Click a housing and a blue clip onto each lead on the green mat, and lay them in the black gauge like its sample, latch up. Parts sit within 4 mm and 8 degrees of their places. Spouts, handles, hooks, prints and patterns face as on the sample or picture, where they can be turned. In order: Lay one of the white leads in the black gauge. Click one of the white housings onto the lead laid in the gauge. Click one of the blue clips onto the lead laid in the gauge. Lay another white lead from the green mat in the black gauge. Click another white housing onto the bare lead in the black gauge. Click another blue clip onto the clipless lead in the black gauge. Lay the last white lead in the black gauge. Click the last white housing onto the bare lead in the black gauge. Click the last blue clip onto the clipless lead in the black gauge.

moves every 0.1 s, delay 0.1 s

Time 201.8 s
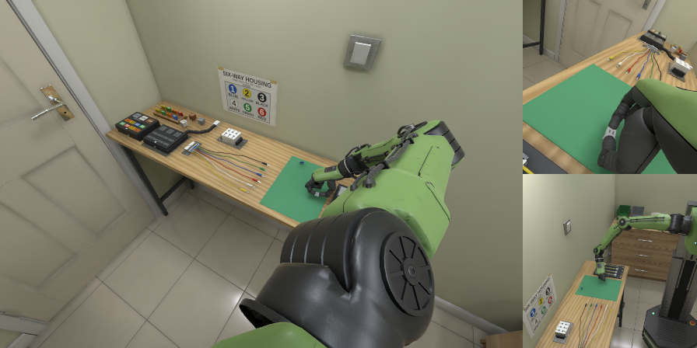C548 R552665376486598483406493534003t518533606i518559608m506545565r490542558e578569330 E445548

R500515500e500515500
R500510501e500510500
Re500503500
hold
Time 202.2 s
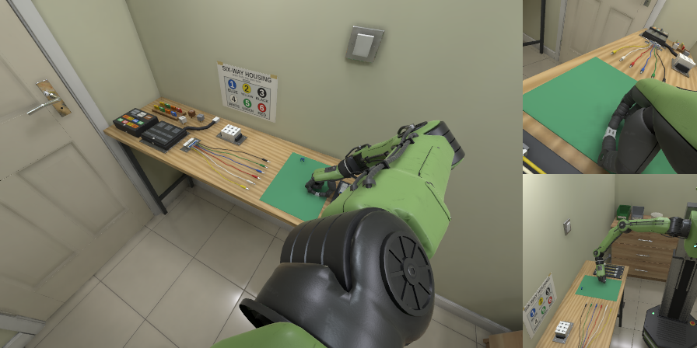C548 R552665376486598483406493534003t518533606i518559608m506545565r490542558e578568330 E445548

Rt500502498
hold
Rt500502499
R500499499t500501499i500498499
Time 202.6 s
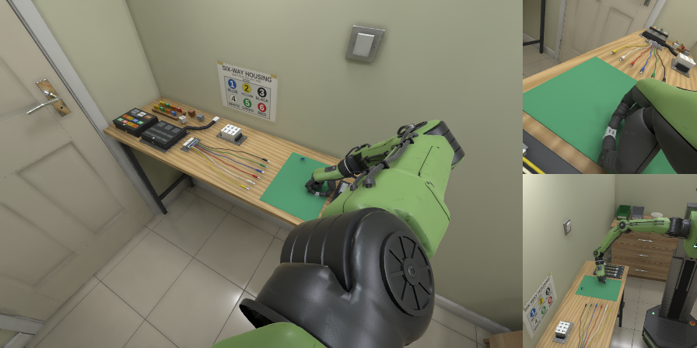C548 R552665376486598483406493534003t518533606i518559608m506545565r490542558e578568330 E445548

Rt500499500i500500501
Rt500498500i500502500
Rt500497500i500503499
Rt500496500i500504499
